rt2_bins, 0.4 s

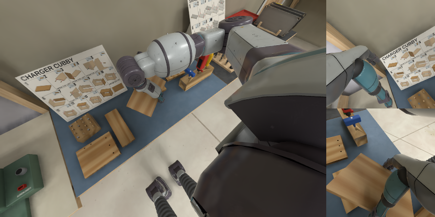R 520 -207 891, 52 4 -85, -71 -53 -46, 119, tips 21 -27 145, 30 139 148, 6 139 149. L 710 260 1134, 0 0 -100, -100 0 0, 119, tips 22 14 152, 30 -130 154, 6 -130 154. Base. Head -39 62. Camera 169 -40 1415, 36 -29 -89, -63 -78 0

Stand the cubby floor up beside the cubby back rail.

0 156 144 144 115 88 169 0 128 127 128 128 129 128 128 128 128 128 128 128 128 128 128 0 128 128 128 128 128 128 128 128 128 128 128 128 128 128
